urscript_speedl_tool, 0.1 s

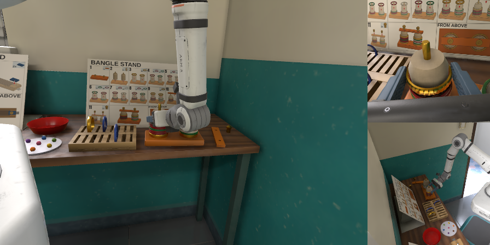R -71 212 668, -47 31 83, 87 0 50, 67. Base. Camera 302, 2 32 95, 100 -7 0

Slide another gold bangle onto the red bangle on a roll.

speedl(in_tool([0.000, 0.000, 0.000, 0.00, 0.00, 0.00]), a=5)
rq_move(109)
set_base([0.000, 0.000, 0.00])
